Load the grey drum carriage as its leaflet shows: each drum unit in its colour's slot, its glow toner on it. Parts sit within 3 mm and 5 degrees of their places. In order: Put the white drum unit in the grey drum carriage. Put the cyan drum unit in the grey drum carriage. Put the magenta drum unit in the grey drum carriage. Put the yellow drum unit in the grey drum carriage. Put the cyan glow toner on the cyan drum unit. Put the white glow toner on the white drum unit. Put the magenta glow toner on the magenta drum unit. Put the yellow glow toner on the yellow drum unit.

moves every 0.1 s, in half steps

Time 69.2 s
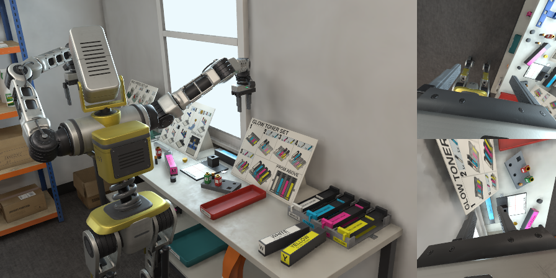C521 R534645717500600500420500440047e508582649 L359611674500600500580500560110e326569611

B561500496
B557500496
B552500496
B546500497
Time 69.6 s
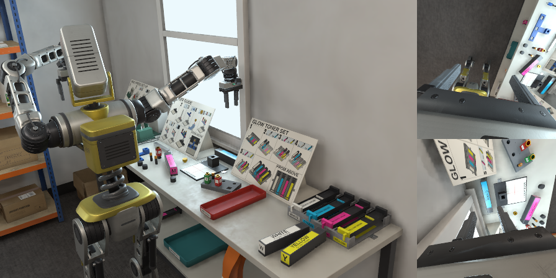C521 R522645733500600500419500441047e494582668 L347611692500600500580500559110e311569632

B539500498
B532500498
B524500498
B517500499
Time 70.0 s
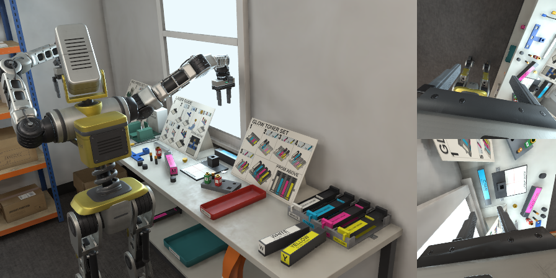C521 R513645745500600500419500442047e486582679 L338611706500600500581500559110e303569644

B509500499
hold
hold
hold
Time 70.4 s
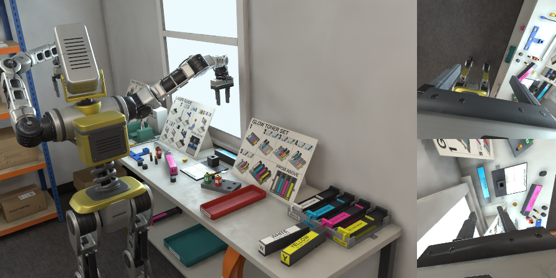C521 R512645747500600500419500442047e485582680 L336611708500600500581500559110e301569646

hold
hold
R502526499
R505558496
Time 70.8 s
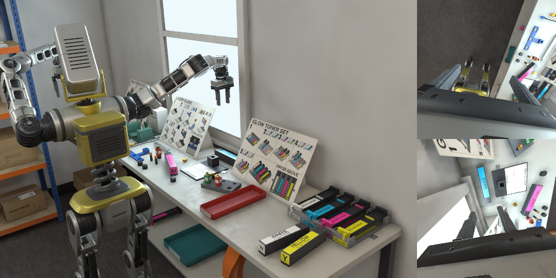C521 R512645747500600501419500442047e485582680 L336611708500600500581500559110e301569646

R507592496
R509610497
R509620497
R509622497
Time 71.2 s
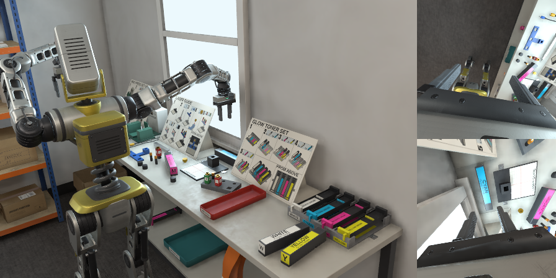C521 R514669746500600500419500442047e488590683 L336611708500600500581500559110e301569646

R507624496500502500500
R508622497
R506610498
R504594499
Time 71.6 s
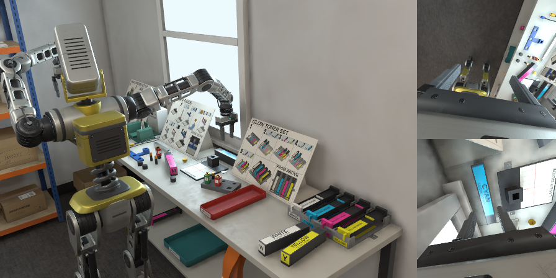C521 R515695746499600500418499442047e489601691 L336611708500600500581500559110e301569646

R502572499
R500550500
R500524500
R500506500499500498500
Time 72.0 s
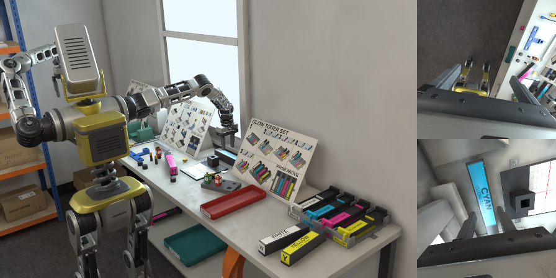C521 R515706746499600500418500442047e488607695 L336611708500600500581500559110e301569646

R500500500
hold
hold
hold
R500518500
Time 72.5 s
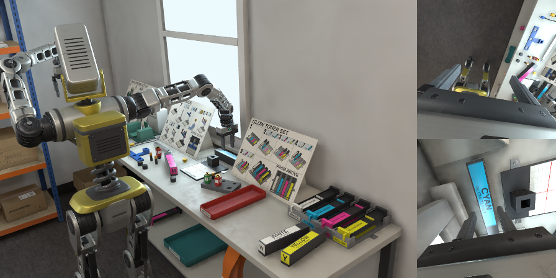C521 R515706746500600500418500442047e488607695 L336611708500600500581500559110e301569646

R500538500
R501554502
R501556502
R500546500
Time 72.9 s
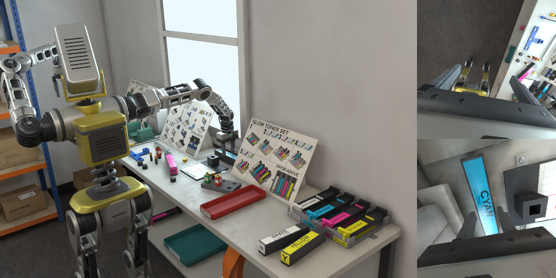C521 R515715746500600500418500442047e486613701 L336611708500600500581500559110e301569646

R500534500
R502520499
R500510500
hold
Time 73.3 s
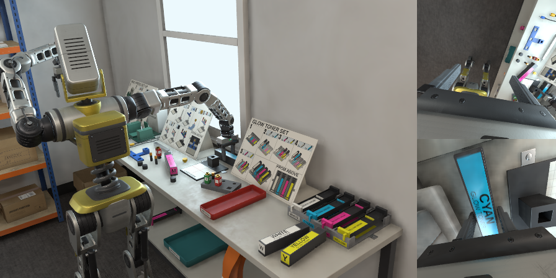C521 R515721746500600500418500442047e484617703 L336611708500600500581500559110e301569646

hold
R499500498500500500460
R500500500500500500460
R500500500500500500490
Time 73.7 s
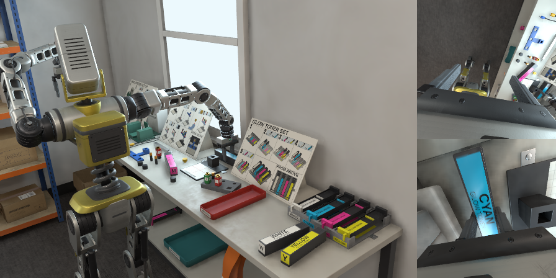C521 R515721746500600500418500442039e484617703 L336611708500600500581500559110e301569646

R500500500500500500490
R500500500500500500490
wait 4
R500472500
R500440500
R502404499
